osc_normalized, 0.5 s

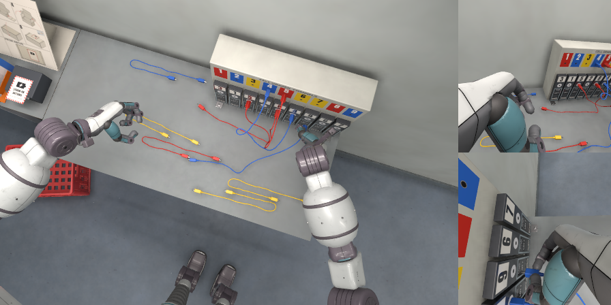R 812 -66 127, 53 59 -61, 0 -72 -70, 1, tips 25 41 133, 27 69 136, 9 56 78. L 553 434 266, 7 -60 -80, -98 -20 7, 13, tips 24 -34 134, 26 -82 135, 9 -54 93. Base. Camera 463 57 1286, 14 7 -99, 43 -90 -1

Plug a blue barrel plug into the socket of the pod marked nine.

[0.050, -0.003, 0.008, 0.012, -0.025, 0.027, 1.00, 0.000, 0.000, 0.000, 0.000, 0.000, 0.000, 0.000, 0.000, 0.000, 0.000, 0.000, 0.000, 0.000, 0.000, 0.000, 0.78, 0.000, 0.000, 0.000, 0.000, 0.000, 0.000, 0.000, 0.000, 0.000, 0.000, 0.000, 0.000]
